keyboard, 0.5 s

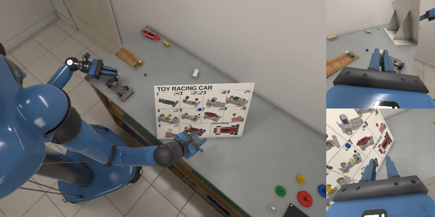R 140 851 265, 67 57 47, 58 -1 -82, 31. L -277 904 645, 98 15 -15, -16 8 -98, 13. Base. Camera 1002, -2 90 43, 100 2 0

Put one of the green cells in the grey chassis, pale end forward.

L> d7 f18 s21 i1 e16 j14 x12
